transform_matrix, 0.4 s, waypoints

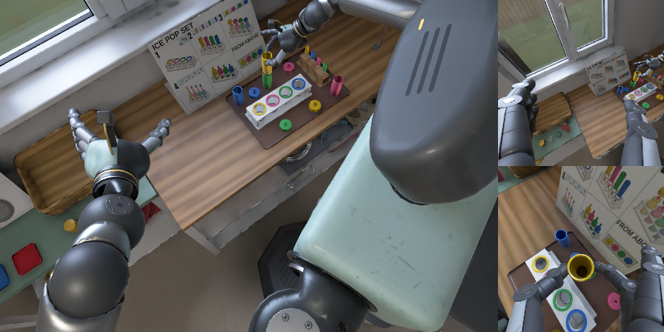R 554 -447 983, 53 34 -78, 57 -82 3, 31, tips 0 -26 145, 23 90 139, 0 23 147, -23 90 139. L 498 121 1407, 70 -56 -45, -70 -65 -28, 126, tips 0 76 145, 23 -74 147, 0 -74 147, -23 -74 147. Base. Camera 131 212 1902, 25 -28 -93, -83 -56 -6
right matrix: 0.631 0.565 0.532 0.554 0.453 -0.825 0.339 -0.447 0.630 0.027 -0.776 0.983; gripper: 0.031; thumb: 0.000 -0.026 0.145; index: 0.023 0.090 0.139; middle: 0.000 0.023 0.147; ring: -0.023 0.090 0.139
left matrix: 0.135 -0.704 0.697 0.498 -0.513 -0.652 -0.558 0.121 0.847 -0.283 -0.450 1.407; gripper: 0.126; thumb: 0.000 0.076 0.145; index: 0.023 -0.074 0.147; middle: 0.000 -0.074 0.147; ring: -0.023 -0.074 0.147
base: 0.000 0.000 0.000

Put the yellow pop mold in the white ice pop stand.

right matrix: 0.640 0.541 0.546 0.555 0.433 -0.840 0.326 -0.349 0.635 0.028 -0.772 0.958; gripper: 0.016; thumb: 0.000 -0.012 0.140; index: 0.023 0.083 0.144; middle: 0.000 0.003 0.139; ring: -0.023 0.083 0.144
left matrix: 0.135 -0.703 0.698 0.498 -0.513 -0.652 -0.558 0.121 0.848 -0.283 -0.448 1.407
